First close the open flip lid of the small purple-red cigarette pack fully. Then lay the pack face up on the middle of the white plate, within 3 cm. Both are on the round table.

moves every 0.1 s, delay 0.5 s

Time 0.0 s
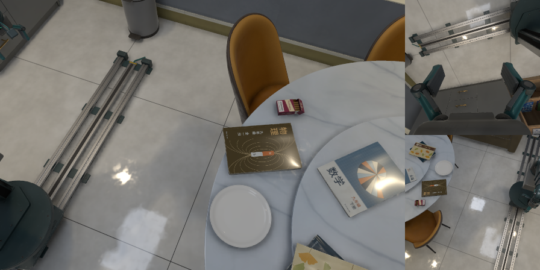C562 R339701440501600500445501417096e328654420

hold
B500505494
B500517481
B500532462
B499546447
B496554437
B494555436
B493549442
B493538455
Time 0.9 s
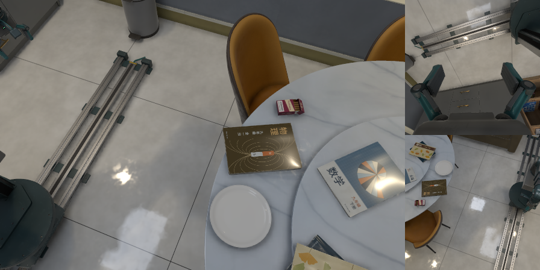C562 R344700441501600500442501419096e331654421

B495523472
hold
hold
hold
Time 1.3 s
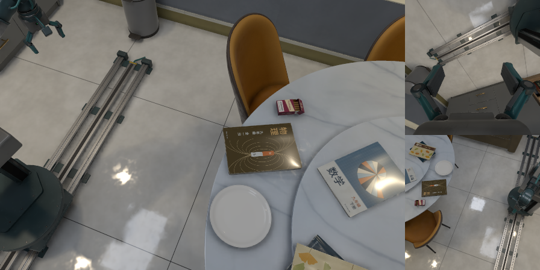C562 R371701446501600500428501430096e353654428

hold
hold
hold
R514498496502499498500
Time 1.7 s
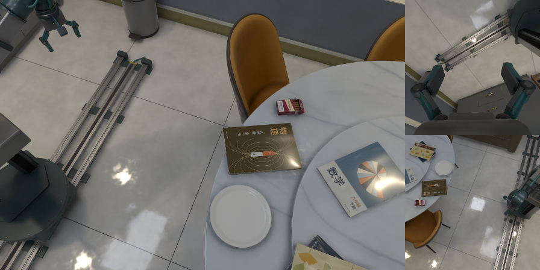C562 R381701447501600500424501436096e364654431

R530496492504497495500
R551494486506495490500
R566493482507494487500
R576492479506493484500
R580492478505492483500
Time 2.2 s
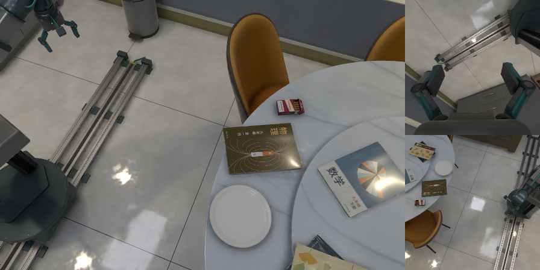C562 R380701447501600500424501435096e364654431

R581493478504492482500
R581494478502491481500
R582495478501491481500
R582496478499491481500
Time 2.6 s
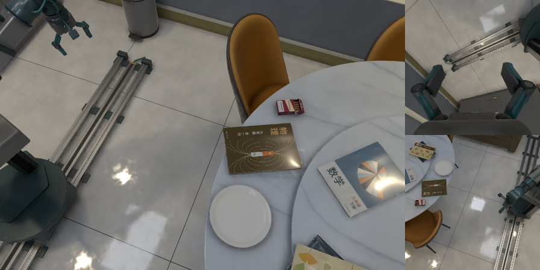C562 R396699443511599507428513432096e371653425

R582497478498491482500
R582498478496491482500
R582499478495491483500
R582500478494490484500
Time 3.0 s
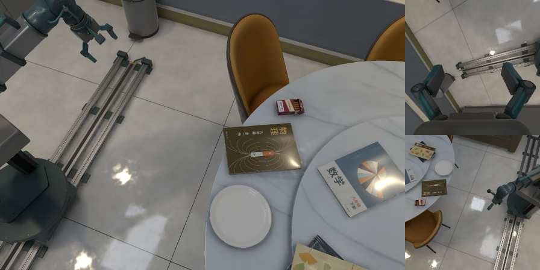C562 R422697436529595513439529426096e385653417

R582502479493490485500
R582503479492491485500
R582505480491491486500
R582506480490491487500
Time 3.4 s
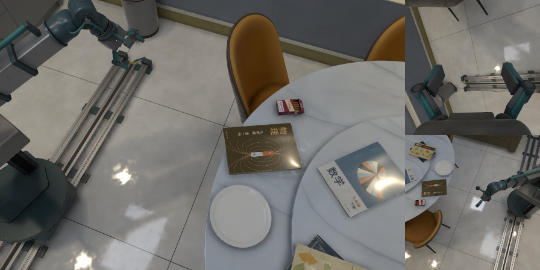C562 R449696429545588515453537420096e401655410

R581508481490491488500
R581509481489492489500
R581511483489492490500
R581513483489492491500
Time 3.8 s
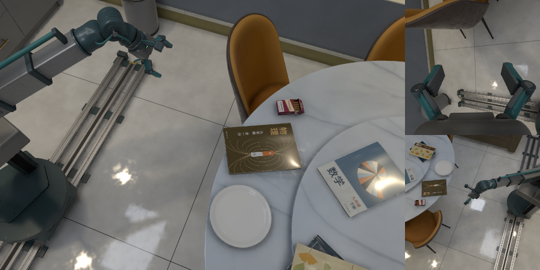C562 R475697422557581514468537413096e419658406

R581517485489492492500
R580519485488492493500
R579522487488492494500
R578525488489492495500
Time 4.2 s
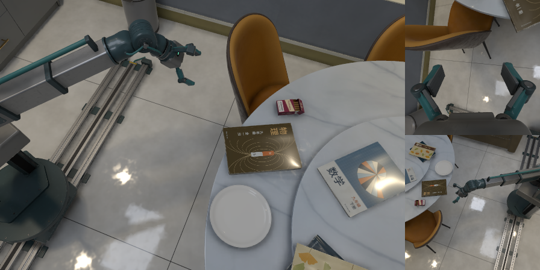C562 R502699416566574511482530406096e439662402

R577529489489493495500
R575533492490493496500
R568534494491494497500
R560534496492495498500
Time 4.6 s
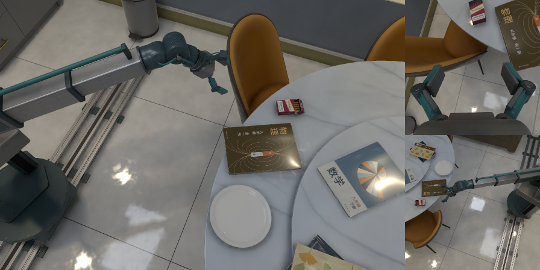C562 R528704410571570508492519402096e461669400

R547530498494496499500
R534525501496497499500
R520516501
hold
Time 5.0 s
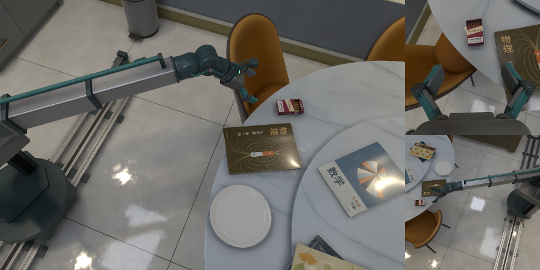C562 R553714407574567506501507400096e484677398

hold
R501500500
hold
hold
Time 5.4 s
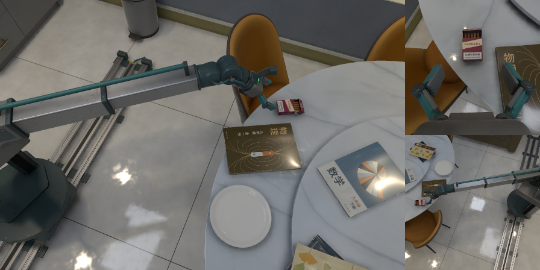C562 R568723406574567505506500400096e500686398

R510507501500500496484
R521514503500501493500
R533524504500502489500
R539530504501502488500
R536532503501501490500
R530530502
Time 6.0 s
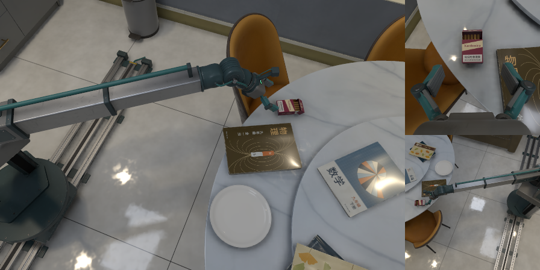C562 R569725406575566505506500400096e503689399

R520524501
R513518500500500499469
R507511500
R503506500
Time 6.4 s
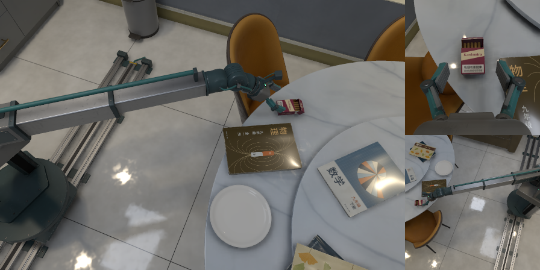C562 R578731407581559504505500400080e508698400

R501502500
hold
hold
hold
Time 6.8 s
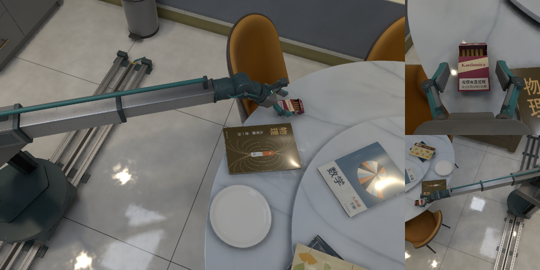C562 R586739408584555504505500400080e514708401

hold
R500500500500500500494
hold
hold
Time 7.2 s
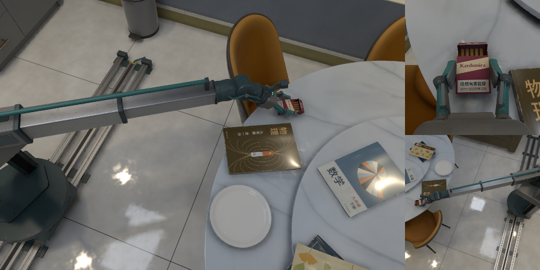C562 R587741408584554504505500400054e515709401

hold
R500502500500500503500
R499503500500500506500
R498504500500500508500
R497504500500500509500
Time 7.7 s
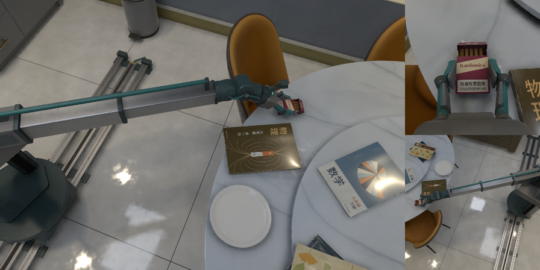C562 R587741408584554504505500400053e515709401

R498504500500500508500
R498504500500500507500
hold
hold
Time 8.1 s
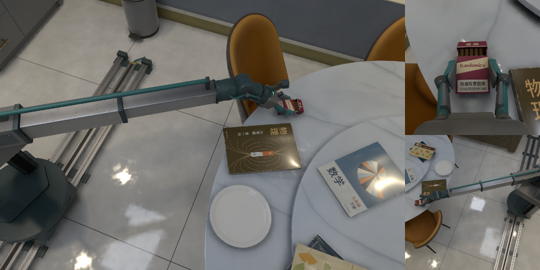C562 R587741408582557504505500400053e516708401

hold
hold
R498495496500501501500
R495486491500502501500
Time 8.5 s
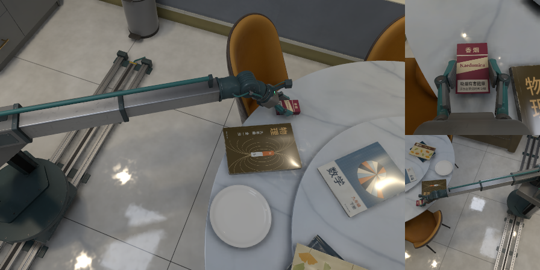C562 R586742408577564504505500400053e518706401

R490476479500504501500
R485469468500505500500
R478470455500506500500
R474474447500506500500
R470479441500507500500
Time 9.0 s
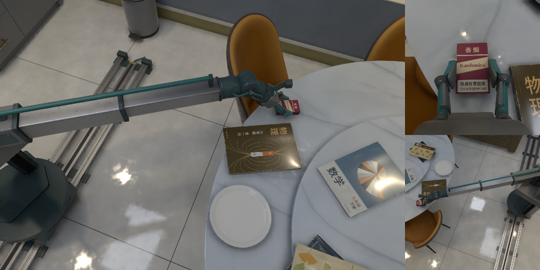C562 R586741408576565503504500400053e518705401

R469482438500507500500
R468487436499507500500
R468491436499507500500
R468494435500507500500
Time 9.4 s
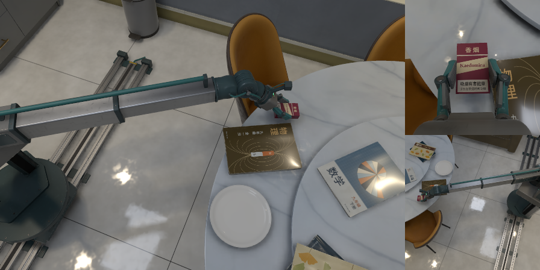C562 R581732397576565499499500400053e514697394

R468496435500507499500
R468497435500507499500
R467499435500507500500
R467501436500507500500
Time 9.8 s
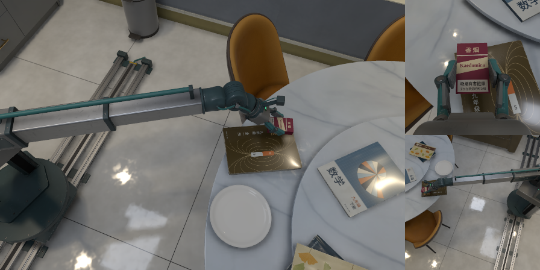C562 R571727377575565493491500400053e504691380

R467503435500507500500
R468505436499507500500
R468507435499507500500
R468509435500507500500
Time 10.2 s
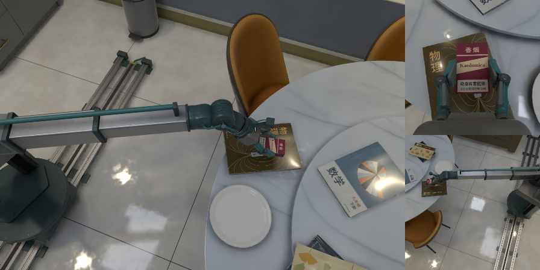C562 R560725356575565488484500401053e494690363

R468511437500507500500
R470513440500507500500
R473514446500506500500
R478514456500505500500
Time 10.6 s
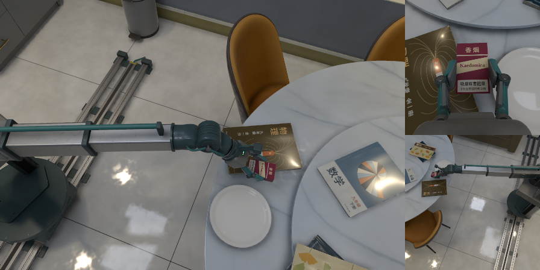C562 R550726335574565482476500403053e484691348

R483513465500504500500
R489509479
hold
hold
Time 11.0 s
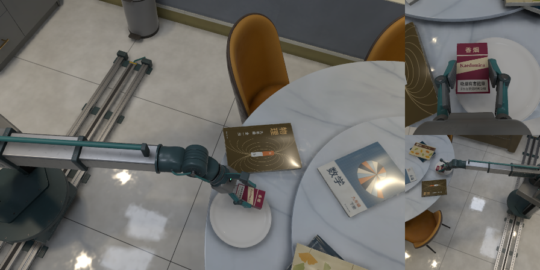C562 R539730314573565476469500405053e474694332

hold
hold
R500507503
R499514505
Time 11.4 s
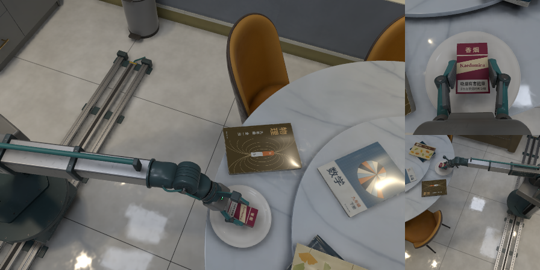C562 R534734303572565474465500406053e469698323

R499517505
R500516504
R500512502
R500508501
R500504500
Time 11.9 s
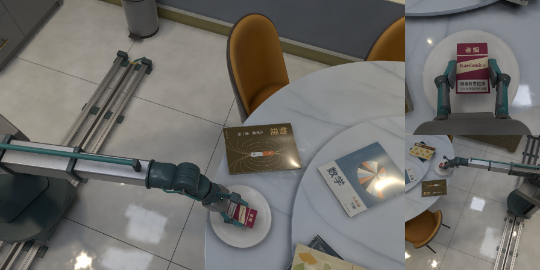C562 R534735303572565473465500406053e468698322

hold
hold
hold
R500501500500501500525
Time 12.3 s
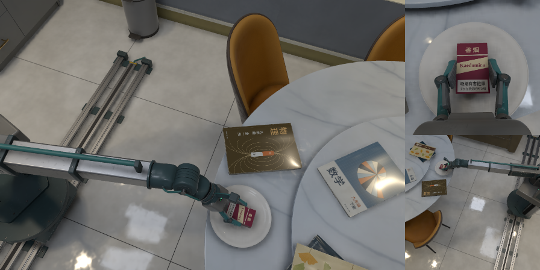C562 R534740305572565473465500406053e468703324

hold
hold
R500500500500500500500
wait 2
R500499500
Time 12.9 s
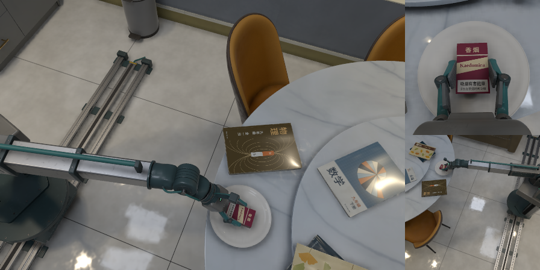C562 R534740305572564473465500406053e468704324

R498493500
R496484501
R489469504
R482457507
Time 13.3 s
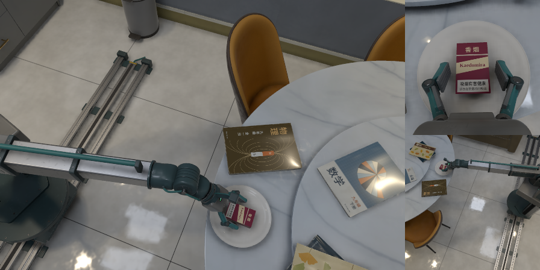C562 R534740305571565473464500407078e468704324

R475449510
R471448512
R471455511
R475464510
R484477506
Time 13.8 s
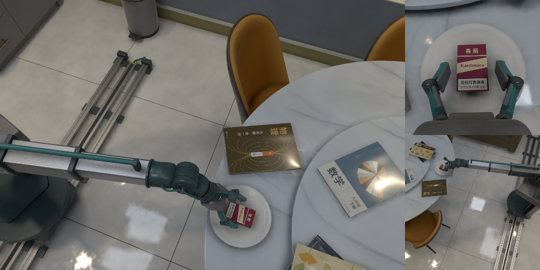C562 R532736305571565473464500407078e467700324

hold
R498496501
hold
hold
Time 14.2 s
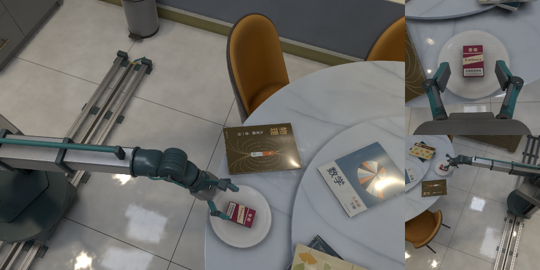C562 R524720309571565473464500407078e459686327

hold
hold
hold
hold
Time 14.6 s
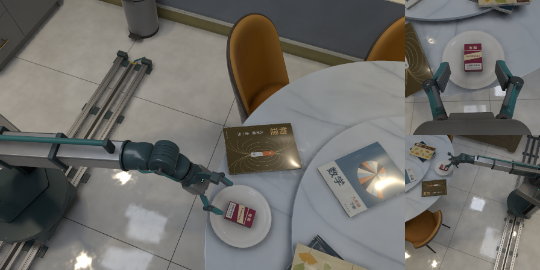C562 R520714310571565473464500407078e455681329

hold
hold
hold
hold
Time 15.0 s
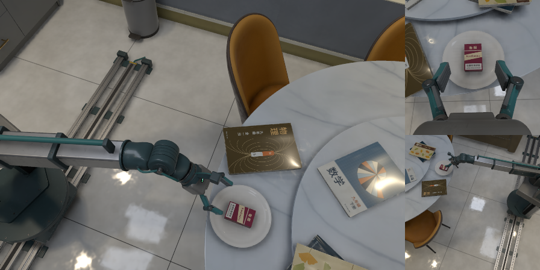C562 R520714310571565473464500407078e455681329

hold
hold
hold
